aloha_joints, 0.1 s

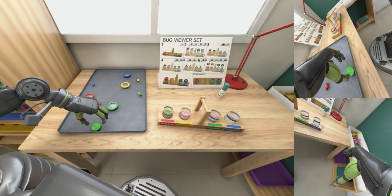R joints -36 58 99 132 94 -114 16, 194 -466 920, 0 0 -100, 99 -14 0, 96, tips 15 -12 123, 21 106 124, 4 106 125, -13 107 122, -28 104 102. L joints 94 112 -90 136 113 -62 -38, 258 323 797, 1 -1 -100, -54 84 -1, 53, tips 15 -13 125, 24 -80 126, 6 -81 125, -10 -41 66, -22 -39 59. Torso joints 220. Base. Head 20 45. Camera 94 28 1192, 67 24 -70, 34 -94 0
[1.642, 1.961, -1.570, 2.378, 1.981, -1.090, -0.662, 0.55, 0.015, -0.013, 0.125, 0.024, -0.080, 0.126, 0.006, -0.081, 0.125, -0.010, -0.041, 0.066, -0.022, -0.039, 0.059, -0.630, 1.017, 1.730, 2.299, 1.644, -1.997, 0.275, 1.00, 0.015, -0.012, 0.123, 0.021, 0.106, 0.124, 0.004, 0.106, 0.125, -0.013, 0.107, 0.122, -0.028, 0.104, 0.102, 0.220, 0.000, 0.000, 0.000, 0.348, 0.783]

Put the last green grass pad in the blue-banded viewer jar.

[1.635, 1.988, -1.578, 2.365, 1.990, -1.104, -0.711, 0.55, 0.015, -0.013, 0.125, 0.024, -0.080, 0.126, 0.006, -0.081, 0.125, -0.010, -0.041, 0.066, -0.021, -0.039, 0.059, -0.631, 1.017, 1.729, 2.300, 1.644, -1.997, 0.275, 1.00, 0.015, -0.012, 0.123, 0.021, 0.106, 0.124, 0.004, 0.106, 0.125, -0.013, 0.107, 0.122, -0.028, 0.104, 0.102, 0.220, 0.000, 0.000, 0.000, 0.347, 0.784]
